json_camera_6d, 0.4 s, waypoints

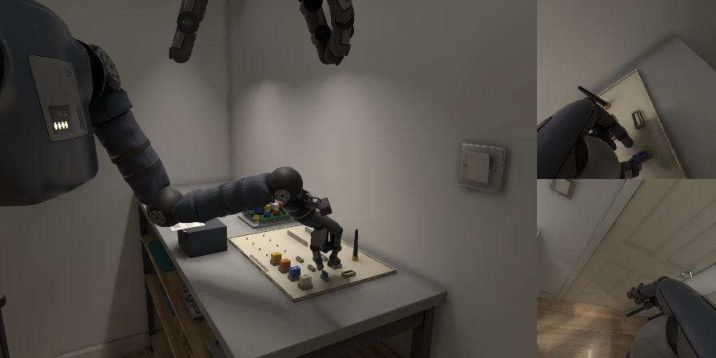R -9 -104 288, 0 98 22, 100 -2 6, 96, tips 15 -12 123, 21 106 124, 4 106 125, -13 107 122, -28 104 102. L 131 192 836, 0 98 21, -84 12 -53, 6, tips 15 -32 124, 16 -61 125, 6 -44 75, -10 -40 66, -22 -39 59. Base. Camera 414, 0 -98 -21
{"right": {"position": [-0.009, -0.104, 0.288], "rotation": [-0.064, -0.215, 0.975, 0.998, -0.017, 0.062], "gripper": 0.096, "thumb": [0.015, -0.012, 0.123], "index": [0.021, 0.106, 0.124], "middle": [0.004, 0.106, 0.125], "ring": [-0.013, 0.107, 0.122], "little": [-0.028, 0.104, 0.102]}, "left": {"position": [0.131, 0.192, 0.836], "rotation": [0.545, 0.177, -0.820, -0.838, 0.118, -0.532], "gripper": 0.006, "thumb": [0.015, -0.032, 0.124], "index": [0.016, -0.061, 0.125], "middle": [0.006, -0.044, 0.075], "ring": [-0.010, -0.040, 0.066], "little": [-0.022, -0.039, 0.059]}, "base": [0.000, 0.000, 0.000]}

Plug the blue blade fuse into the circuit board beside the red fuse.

{"right": {"position": [-0.010, -0.104, 0.288], "rotation": [-0.064, -0.215, 0.975, 0.998, -0.017, 0.062], "gripper": 0.096, "thumb": [0.015, -0.012, 0.123], "index": [0.021, 0.106, 0.124], "middle": [0.004, 0.106, 0.125], "ring": [-0.013, 0.107, 0.122], "little": [-0.028, 0.104, 0.102]}, "left": {"position": [0.130, 0.208, 0.839], "rotation": [0.545, 0.175, -0.820, -0.838, 0.119, -0.532], "gripper": 0.006, "thumb": [0.015, -0.032, 0.124], "index": [0.015, -0.061, 0.125], "middle": [0.006, -0.044, 0.075], "ring": [-0.010, -0.040, 0.066], "little": [-0.021, -0.039, 0.060]}, "base": [0.000, 0.000, 0.000]}
